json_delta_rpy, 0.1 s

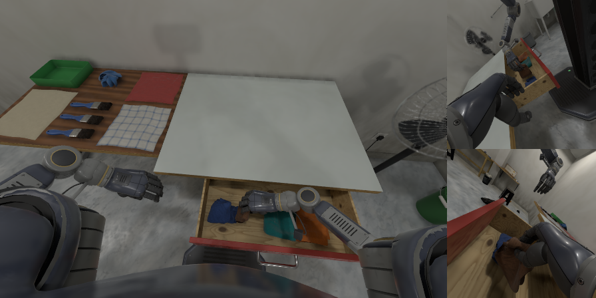R 263 -70 747, 0 40 -92, 0 92 40, 3, tips 19 40 123, 22 59 126, 4 58 126, -12 52 122, -27 54 109. L 241 266 892, 0 -14 -99, 0 99 -14, 46, tips 15 -16 124, 21 -77 125, 4 -77 125, -13 -78 122, -27 -79 110. Base. Head 5 57. Camera 101 7 1432, 54 5 -84, 9 -100 0

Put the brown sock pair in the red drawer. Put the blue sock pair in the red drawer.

{"right": {"position": {"x": 0.2, "y": -2.0, "z": -7.0}, "grip": 0.00}}
